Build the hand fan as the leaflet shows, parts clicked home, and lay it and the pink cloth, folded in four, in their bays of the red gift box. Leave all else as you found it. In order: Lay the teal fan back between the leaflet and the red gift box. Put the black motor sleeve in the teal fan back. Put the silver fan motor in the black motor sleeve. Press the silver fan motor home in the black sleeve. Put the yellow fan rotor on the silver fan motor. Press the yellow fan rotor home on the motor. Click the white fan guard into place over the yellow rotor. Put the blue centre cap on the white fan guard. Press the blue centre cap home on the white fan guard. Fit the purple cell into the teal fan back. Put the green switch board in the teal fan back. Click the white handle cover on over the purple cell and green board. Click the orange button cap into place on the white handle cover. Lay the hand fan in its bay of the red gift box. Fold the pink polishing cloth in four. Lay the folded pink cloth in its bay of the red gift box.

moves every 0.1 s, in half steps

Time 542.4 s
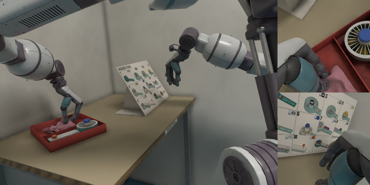C512 R538548528500600501462500593032t522532653i530584655m506584654e651536471 L401579493471593476430462440000t521451652i529433654m506437652e392478389

L504504502502500499500
L503502500
L500500500
hold
hold
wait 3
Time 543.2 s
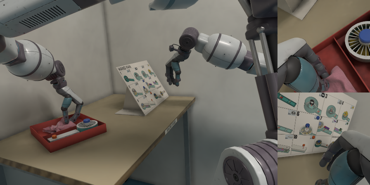C512 R538548528500600500462500593032t522532653i530584655m506584654e651536471 L402580493471593476430463440000t521451652i529433654m506437652e393479389

L500502500503500495500
L500504500507500489500
L500508500513500485500
L500510500516500482500
L497508500516500482500
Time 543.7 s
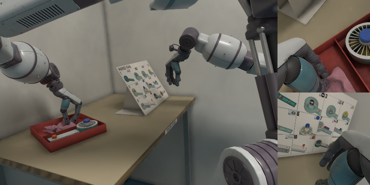C512 R538548528500600500462500593032t522532653i530584655m506584654e651536471 L403581493482597485426476437000t521451652i529433654m506437652e392479386

L500506500512500486500
L501504502510500490500t502490497i500508497m500499500
L502502503507500492500t501498500i501501499m500496501
L502500503505500493500t501507501i501493500m500490502
L504500505503500495500t500505502i500496501m500493502
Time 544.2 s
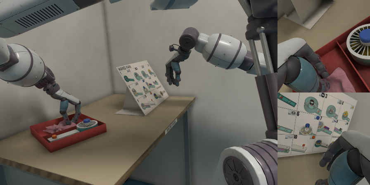C512 R538548528500600500462500593032t522532653i530584655m506584654e651536471 L403582494490599492425487436004t522454652i530429654m506430654e392479383

L505502503505500496500t500508501i500493501m500493501
L504500505505500496500t500503500i500498500m500498500
L502500503503500495500t500505500i500496500m500495500
L502500503505500493500t500501500i500499500m500499500
L505502503505500493500t500503500i500496500m500496500
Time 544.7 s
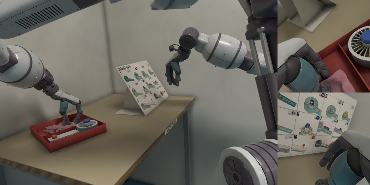C512 R538548528500600500462500593032t522532653i530584655m506584654e651536471 L404582495494600496424493435015t521460653i530424655m506424654e392480383

L505502503503500495500t500501500i500499500m500499500
L505500503503500495500t500505500i500496500m500496500
L504498502505500496500t500507500i500493500m500493500
L502496503t500508500i500493500m500493500
L501492502t500505500i500495500
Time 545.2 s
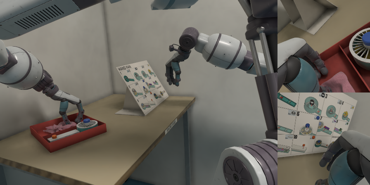C512 R538548528500600500462500593032t522532653i530584655m506584654e651536471 L406582496497600498424497435030t521467653i530417655m506417654e392480382

L503486500
L503478500
L502470499497500502500
L499464496495500504500
L497456490493500508500e492468493
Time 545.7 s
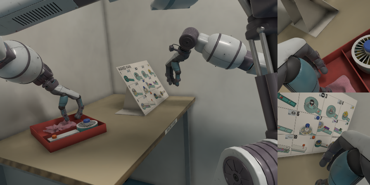C512 R538548528500600501462500593032t522532653i530584655m506584654e651536471 L406575496495600496424494435034t521469653i530415655m506415654e392478381

L495452487490500510500
L492448483490500513500
L494450482489500511500
L494448482489500511500
L492450486490500510500
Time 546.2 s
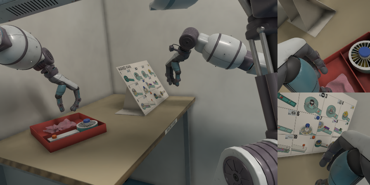C512 R538548528500600501462500593032t522532653i530584655m506584654e651536471 L403562491485598488426481436034t521469653i530415655m506415654e390470378

L493464488493500508500
L495476491494500505500
L498488494
L500496500498500501500
hold
hold
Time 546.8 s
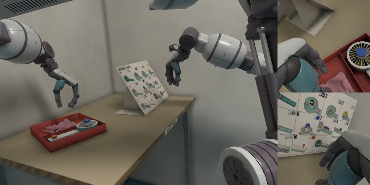C512 R538548528500600500462500593032t522532653i530584655m506584654e651536471 L403557490482597485426476437034t521469653i530415655m506415654e390468377

hold
L495502497
L487506493
L476512489
L469516486
L465518484
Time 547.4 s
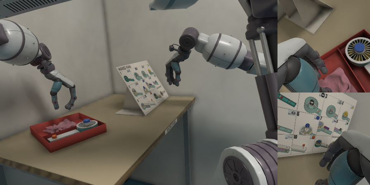C512 R538548528500600501462500593032t522532653i530584655m506584654e651536471 L398559487482597484426476437034t521469653i530415655m506415654e390467376

L465516484500502500500
L472514487
L483510491
L491504495
L496500498
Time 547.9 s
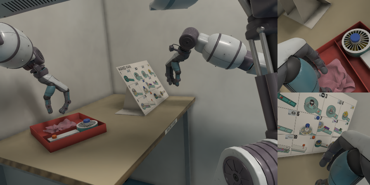C512 R538548528500600500462500593032t522532653i530584655m506584654e651536471 L392562484482597485426476437034t521469653i530415655m506415654e390467374

hold
hold
L497502505
L493502511
L488504520
L483506526
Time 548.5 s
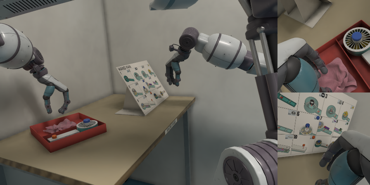C512 R538548528500600501462500593032t522532653i530584655m506584654e651536471 L391563486482597485426476437034t521469653i530415655m506415654e390468376

L481506530
L481506528
L486504521
L488504514
hold
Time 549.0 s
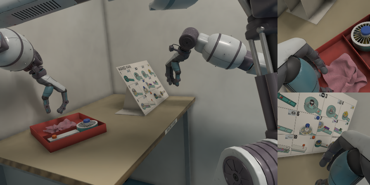C512 R538548528500600501462500593032t522532653i530584655m506584654e651536471 L387564492482597484426476437034t521469653i530415655m506415654e391473382

L500500503
hold
L500500500
hold
L500504500502504496500t500503500i500497500m500497500e500494503
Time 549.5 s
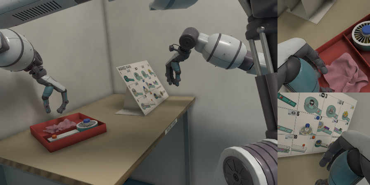C512 R538548528500600501462500593032t522532653i530584655m506584654e651536471 L387564493482597485426476437034t521469653i530415655m506415654e391473383

L501506502505510493500t500507500i500493500m500493500
L502514506512520486500t500509500i500491500m500491500
L505524509516532478500m500493500
L505532509516538472500
L503532510515536473500
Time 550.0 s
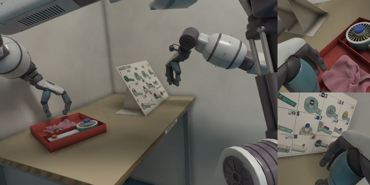C512 R538548528500600501462500593032t522532653i530584655m506584654e651536471 L388569495497600498411496455053t521478653i530405655m506405655e392477386

L503532508510526480500
L502530506
L501528502500504497500
L500526500
L500526500
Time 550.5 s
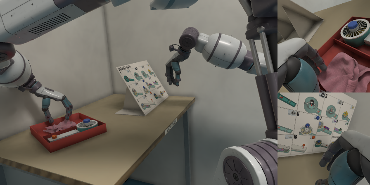C512 R538548528500600501462500593032t522532653i530584655m506584654e651536471 L389577496504600501407504463053t521478653i530405655m506405655e395485392

L500526500
L500524500
L500516500
L500508500
hold
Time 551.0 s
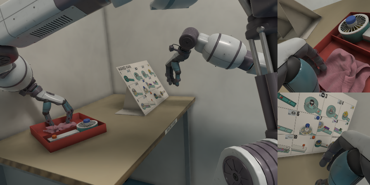C512 R538548528500600501462500593032t522532653i530584655m506584654e651536471 L389581496504600501407504463053t521478653i530405655m506405655e396487393

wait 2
L500502500
L500504500
L500506500
L500506500
L500506500
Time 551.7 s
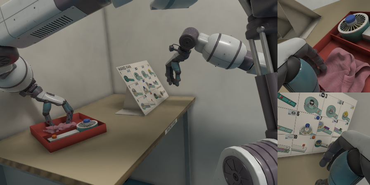C512 R538548528500600501462500593032t522532653i530584655m506584654e651536471 L389582496504600501407504463053t521479653i530405655m506405655e396488394

L500506500
L500506500
L500506500
L500508500
L500508500
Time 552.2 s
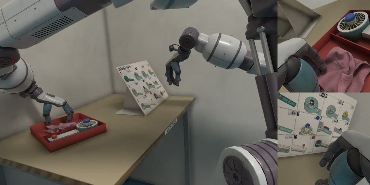C512 R538548528500600501462500593032t522532653i530584655m506584654e651536471 L389583496504600501407504463053t521478653i530405655m506405655e396488394

L500500500t501501500
hold
hold
hold
hold
hold
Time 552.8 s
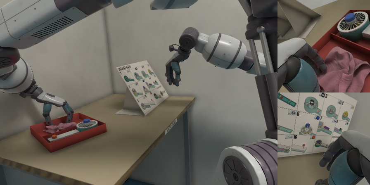C512 R538548528500600501462500593032t522532653i530584655m506584654e651536471 L389583496504600501407504463053t522479653i530405655m506405655e396488394

L500502500
L499504498t500502501i500498500m500498500
L498504497500498500500t500503501i500497500
L495504497500496500500
L495504497500494500500t500507500i500495499m500497500
L493506495502494499500t500505500i500498500m500499500
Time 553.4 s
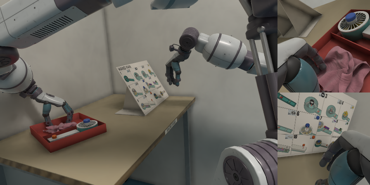C512 R538548528500600500462500593032t522532653i530584655m506584654e651536471 L389583496503600501408503461057t521480654i530402654m506402655e396488393

L493506495502494499500t500508500i500497500m500497500
L493504495500494500500t501506500i500500501m500499500
L495504494499494498500t501510500i500497500m500496500
L496504495499494498500t501507500i500499500m500499500
L495504497t501509500i500495500m500496500
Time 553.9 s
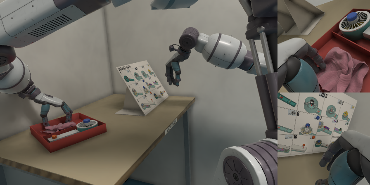C512 R538548528500600500462500593032t522532653i530584655m506584654e651536471 L387583494503600501410503456068t521487653i530399655m506399655e395487391

L495504497500496500500t502510499i500493500m500495500
Lt502510499i500493500
Li500497500
Lt501503500i500501500
Lt500494501i500503500m500502500
Lt500484501i500508500m500505500
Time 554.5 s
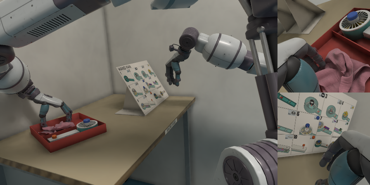C512 R538548528500600501462500593032t522532653i530584655m506584654e651536471 L387583494503600501411503455081t522496653i530393655m506395655e395487390

Lt500477500i500511500m500507499
Li500510499m500506499
Li500507499m500506499
Li500505499m500507500
Lt500499499i500503500m500506500
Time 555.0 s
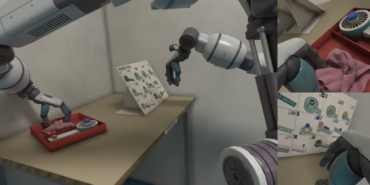C512 R538548528500600501462500593032t522532653i530584655m506584654e651536471 L387583494503600501411503455048t522474653i530407654m506405653e395487390

Lm500505501
hold
Lt500501500
Lt500501501m500501500
hold
Lt500506501i500495501m500495500
Lt500514501i500487501m500486501
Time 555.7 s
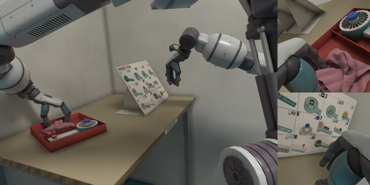C512 R538548528500600501462500593032t522532653i530584655m506584654e651536471 L387583494503600501411503455050t522476653i530405655m506407654e395487390

Lt500519500i500483500m500481500
L499504498t500517500
Lt500513500
Lt500509500
Lt500507499
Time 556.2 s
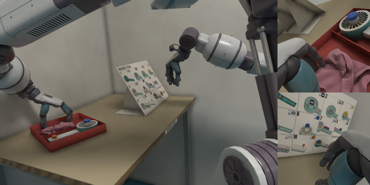C512 R538548528500600501462500593032t522532653i530584655m506584654e651536471 L387583494503600501411503455086t521497653i530390654m506390654e395487390

Lt501504499
hold
Lt501501500
Lt501500500
Lt501499501
Lt501498501
Lt501498501
Lt501497500
Lt501499500i500498500m500498500
hold
L500502500t501500500i500497500m500497500
L500498500t501501500i500497500m500497500
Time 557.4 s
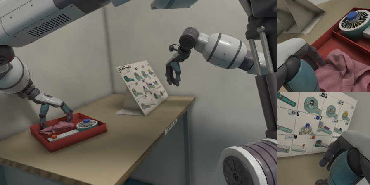C512 R538548528500600501462500593032t522532653i530584655m506584654e651536471 L387583494503600501411503455089t521497653i530388654m506388654e395487390

L500494500t501502500
L500486500
L500476500t500501500
L500464500
L500458500t499497500i500503500m500502500
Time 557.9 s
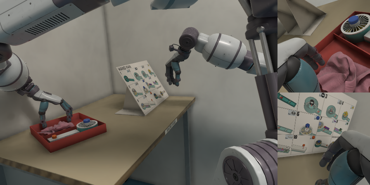C512 R538548528500600501462500593032t522532653i530584655m506584654e651536471 L387580494503600501411503455092t522499653i530386654m506386654e394485389

L502466499498496504500t500493500i500506500m500506500
L502474499496490508500t500490500i500509500m500509500
L503474498491484515500t500489500i500510500m500510500
L506464498488480520500t500490500i500506500m500510500
L508460497486478524500t500496500i500505500m500505500
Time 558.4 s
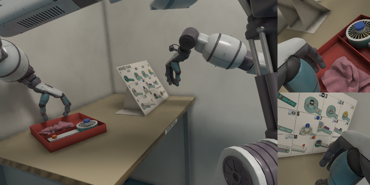C512 R538548528500600501462500593032t522532653i530584655m506584654e651536471 L387570493493600495416492446067t522486653i530398654m506398654e392478384

L508462497484478522500t500497500i500504500m500504500
L504470499488482517500t500499500i500502500m500501500
L503482500493488511500t500492500i500505500m500503500
L500492500497494505500t500499500i500501500m500501500
Lt500495500i500504500m500502500
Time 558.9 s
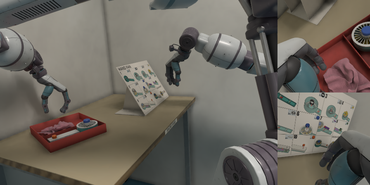C512 R538548528500600500462500593032t522532653i530584655m506584654e651536471 L387564493481597485426476437057t522480653i530403654m506402655e391473382

Lt500502500i500499500m500499500
hold
Lt500501500i500500501m500501500
L503506500t500496500i500505500m500505500
L507514502498500501500t500492500i500508500m500508500
L512524506497500502500t500490500i500510500m500510500
